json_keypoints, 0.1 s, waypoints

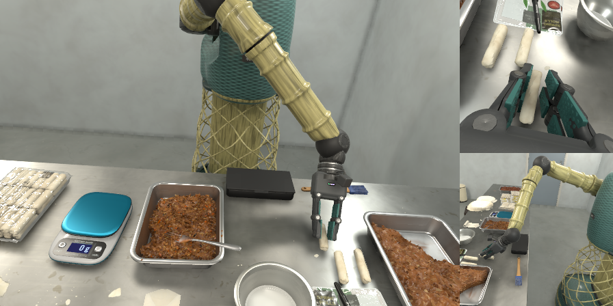R 863 177 32, 69 -10 -72, -15 -99 -1, 24. Camera 1411 -107 598, -84 4 -54, 0 100 8
{"arm": {"points": [779.6, 188.8, 118.4, 865.8, 198.7, 32.7, 859.2, 155.6, 32.2]}}

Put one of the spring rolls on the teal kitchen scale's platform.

{"arm": {"points": [779.4, 189.6, 118.8, 865.0, 194.1, 33.1, 859.6, 160.6, 32.7]}}
